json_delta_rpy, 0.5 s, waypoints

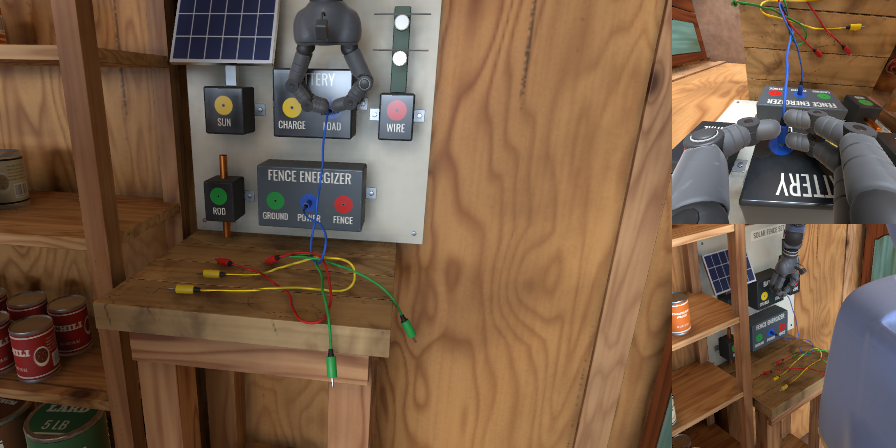R 877 -33 1049, 20 8 -98, -38 93 -1, 4, tips 0 -16 159, 15 9 160, -15 13 161. Camera 160 -465 1093, 83 48 -29, 50 -86 2

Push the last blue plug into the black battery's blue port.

{"arm": {"position": {"x": 12.3, "y": 5.0, "z": -0.5}, "rotation": {"roll": 0.0, "pitch": -0.4, "yaw": 0.0}, "grip": 0.00, "thumb": {"thumb_x": 0.0, "thumb_y": 19.9, "thumb_z": -13.2}, "index": {"index_x": 0.0, "index_y": -13.8, "index_z": -8.5}, "middle": {"middle_x": 0.0, "middle_y": -16.9, "middle_z": -9.5}}}
